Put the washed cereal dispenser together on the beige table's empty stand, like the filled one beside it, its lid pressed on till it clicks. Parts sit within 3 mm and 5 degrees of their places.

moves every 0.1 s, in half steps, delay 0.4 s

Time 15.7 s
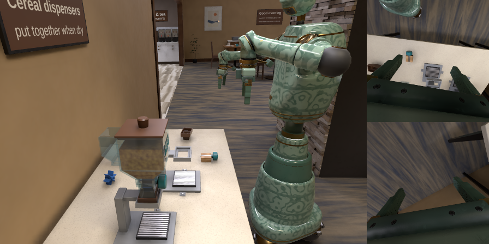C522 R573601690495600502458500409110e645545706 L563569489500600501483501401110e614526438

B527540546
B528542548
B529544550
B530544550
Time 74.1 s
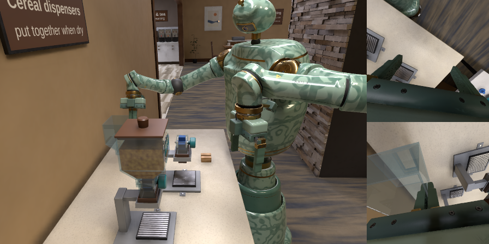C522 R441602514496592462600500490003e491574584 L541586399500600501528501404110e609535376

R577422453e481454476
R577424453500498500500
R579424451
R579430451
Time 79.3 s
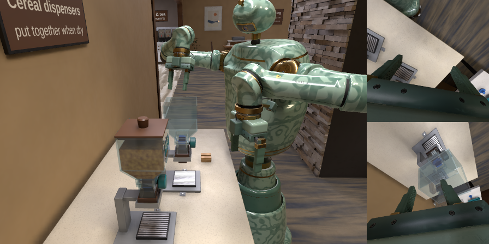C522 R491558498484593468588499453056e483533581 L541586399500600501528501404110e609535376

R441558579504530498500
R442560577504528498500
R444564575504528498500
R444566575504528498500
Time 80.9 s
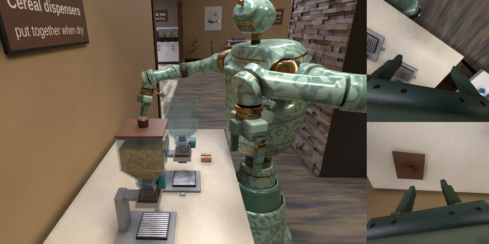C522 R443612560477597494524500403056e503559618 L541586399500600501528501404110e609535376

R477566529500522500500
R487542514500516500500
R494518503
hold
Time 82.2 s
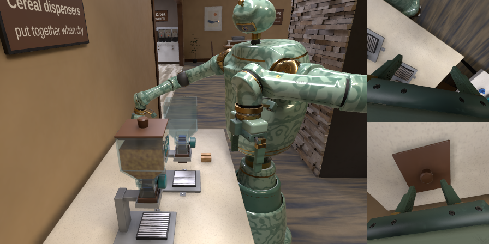C522 R431643576479598501494500400056e502570612 L541586399500600501528501404110e609535376

R502518500
hold
R500500500
hold
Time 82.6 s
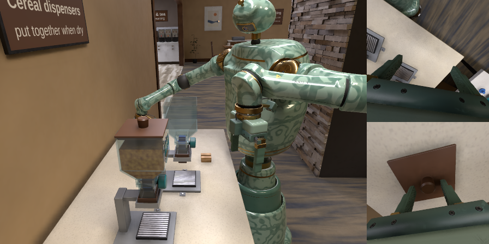C522 R432651576479598501494500400056e502573610 L541586399500600501528501404110e609535376

R500498500500502500463
hold
R500500500500500500500
hold
hold
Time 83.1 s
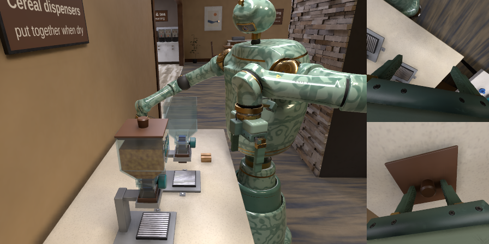C522 R432652576479598501494500400056e502574609 L541586399500600501528501404110e609535376

hold
R500482500
R502460498
R505428491
R512404483
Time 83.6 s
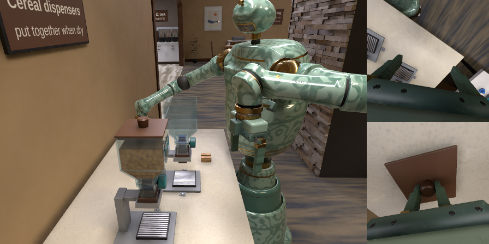C522 R432652576479598501494500400031e502574609 L541586399500600501528501404110e609535376

R519390472
R526390465
R529390458
R531396454
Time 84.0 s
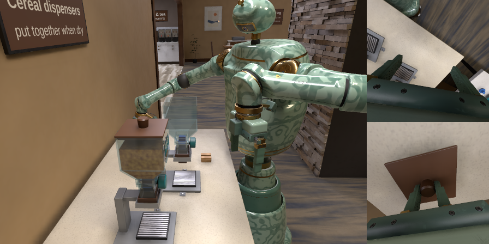C522 R432647576479598502494500400031e503571612 L541586399500600501528501404110e609535376

R533396450
R534400446
R538402443
R539402439
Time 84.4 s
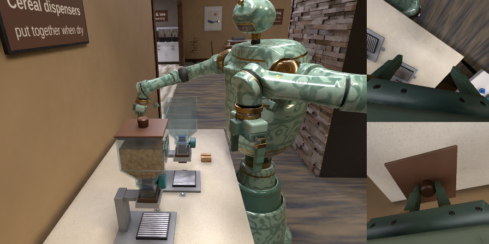C522 R437623569479598501494500400031e502563616 L541586399500600501528501404110e609535376

R541406439
R543408435
R545412433
R546412430
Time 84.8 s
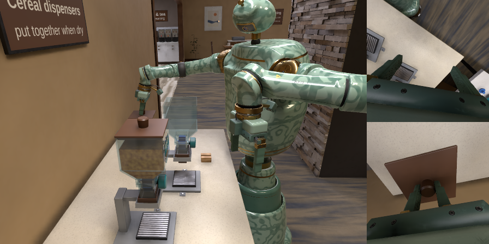C522 R444602558479598501494500400031e499555615 L541586399500600501528501404110e609535376

R548416428
R550420426
R551424422
R553428421
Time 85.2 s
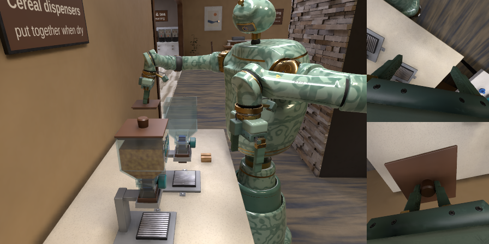C522 R452585547479598501493500400031e493545609 L541586399500600501528501404110e609535376

R555434419e488432429
R557440415500500500500e493438420
R558446411e496440414
R560456411e502446413
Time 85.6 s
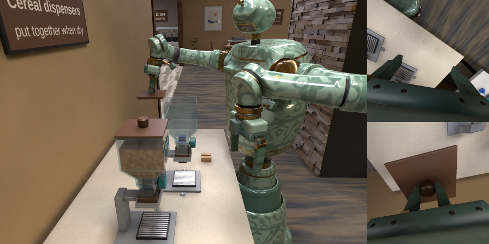C522 R463566530479598501493500400031e488530597 L541586399500600501528501404110e609535376

R562462408e508450411
R564474406e511460406
R564488406e516468408
R559504413e514486412
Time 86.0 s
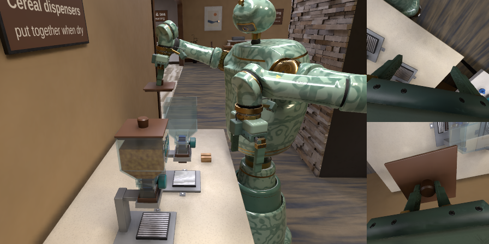C522 R475554512479598502493501400031e486517581 L541586399500600501528501404110e609535376

R543516435
R526520461
R510514485
hold
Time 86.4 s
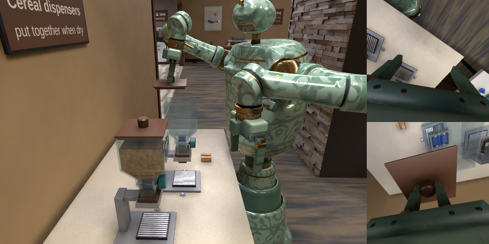C522 R488548493479598502493501400031e489507562 L541586399500600501528501404110e609535376

hold
hold
R503506488
R505512473
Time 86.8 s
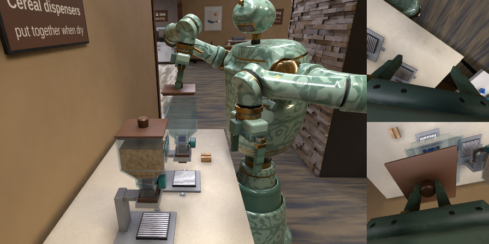C522 R494552483479598502493500400031e490508552 L541586399500600501528501404110e609535376

R508514465
R506514467
R504518481
R501524494
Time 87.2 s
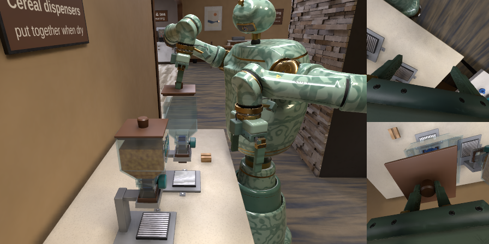C522 R494552483479598501493500400031e490508551 L541586399500600501528501404110e609535376

R500522500
R502518502
R502514502e492520501
R500514502e492518503
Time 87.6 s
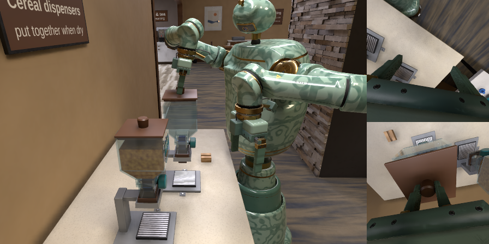C522 R496556476479598502493500400031e491510545 L541586399500600501528501404110e609535376

hold
R500504500
hold
hold
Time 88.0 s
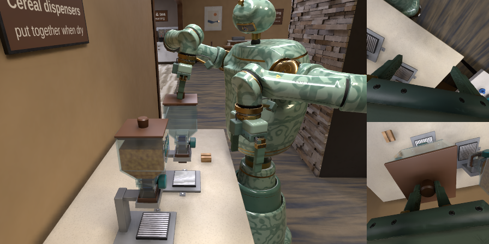C522 R496560476479598501493500400031e490514545 L541586399500600501528501404110e609535376

R500510500
R498516500
R498522500
R498524500
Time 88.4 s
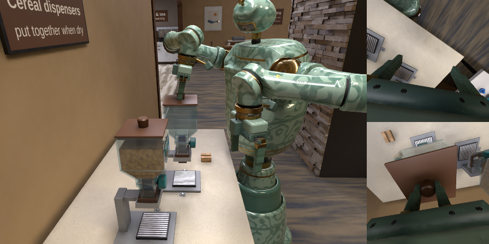C522 R496561476479598501493500400031e490514545 L541586399500600501528501404110e609535376

R498526500
hold
hold
R500514500
R500504500
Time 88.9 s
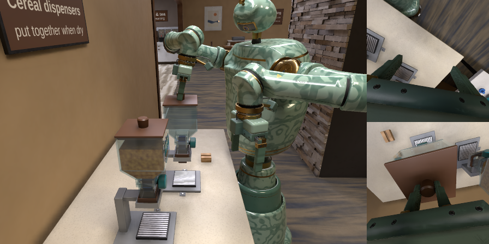C522 R496561476478598501493499400031e490514545 L541586399500600501528501404110e609535376

R500500500
hold
hold
R502502502500500500520
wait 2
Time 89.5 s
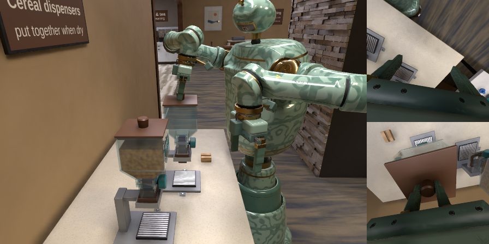C522 R495561476479598501493500400031e490514545 L541586399500600501528501404110e609535376

hold
hold
hold
R500484500
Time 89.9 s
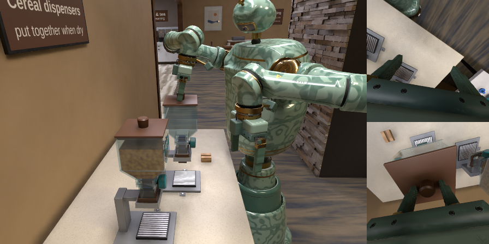C522 R496561476479598501493499400050e490514545 L541586399500600501528501404110e609535376

R500464504
R502436520e510462519
R503424544e511450543
R503436576e513440575
R505460600
R507482612e508466610
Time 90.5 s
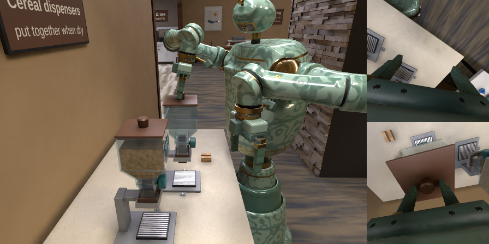C522 R495558476479598501493500400051e491511545 L541586399500600501528501404110e609535376

R506496608e510478608
R505510582e507492582
R504518550
R501516522
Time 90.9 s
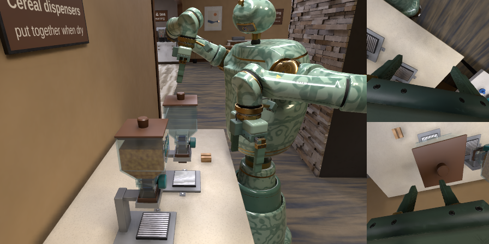C522 R496546487479598501493499400051e492501559 L541586399500600501528501404110e609535376

hold
hold
hold
hold
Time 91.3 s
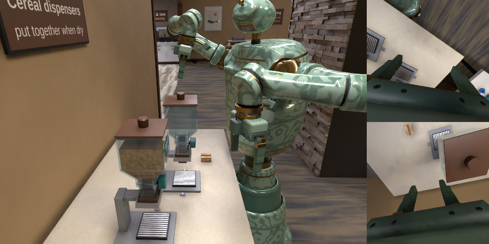C522 R497547507479598500494499400051e493499576 L541586399500600501528501404110e609535376

hold
hold
hold
hold
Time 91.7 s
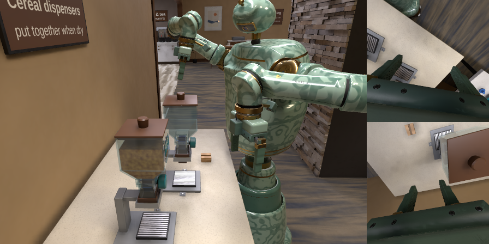C522 R497548507479598501493500400051e493500577 L541586399500600501528501404110e609535376

hold
hold
hold
hold
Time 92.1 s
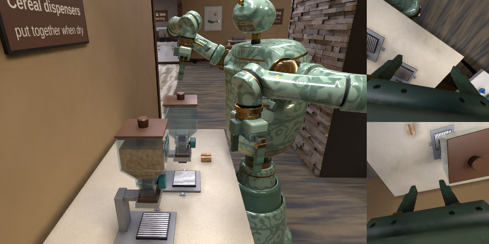C522 R497548507479598501493500400051e493500577 L541586399500600501528501404110e609535376

hold
hold
hold
hold
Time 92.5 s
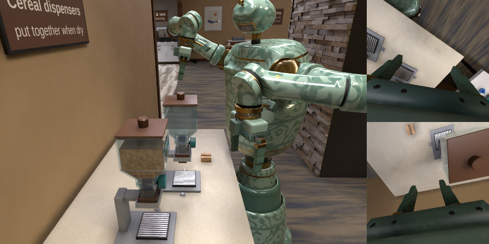C522 R497548507479598501493500400051e493500577 L541586399500600501528501404110e609535376

done
